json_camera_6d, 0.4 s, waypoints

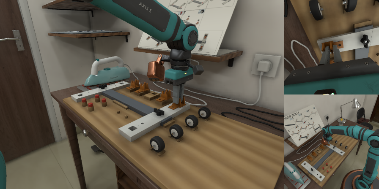R 137 18 632, 2 92 38, -74 27 -62, 13. Camera 1084, -2 -92 -38
{"arm": {"position": [0.137, 0.018, 0.632], "rotation": [0.673, 0.270, -0.688, -0.739, 0.274, -0.615], "gripper": 0.013}}

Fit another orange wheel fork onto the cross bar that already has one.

{"arm": {"position": [0.121, -0.028, 0.643], "rotation": [0.673, 0.271, -0.688, -0.739, 0.275, -0.615], "gripper": 0.013}}
